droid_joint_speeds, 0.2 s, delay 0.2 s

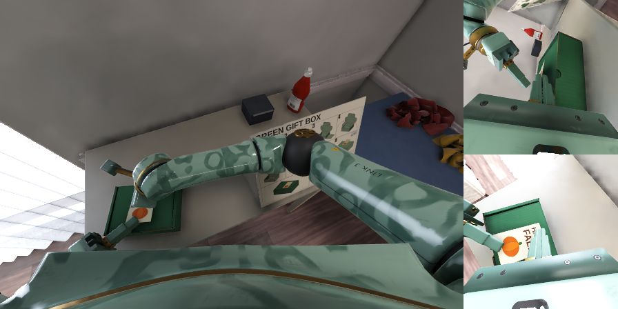R joints 66 -12 -97 89 56 -69 37, 322 258 99, 17 58 -80, 98 -5 17, 0. L joints -50 25 15 114 -56 57 -46, 233 264 79, 72 -68 -13, -16 2 -99, 0. Torso joints 296. Base. Camera 149 0 584, 50 -1 -87, -2 -100 0

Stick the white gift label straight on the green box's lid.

[-0.06, -0.02, -0.04, -0.12, -0.06, 0.11, -0.08, 1.00, 0.01, 0.01, 0.00, -0.01, 0.00, 0.00, 0.01, 1.00, 0.000, 0.000, 0.000, 0.00]
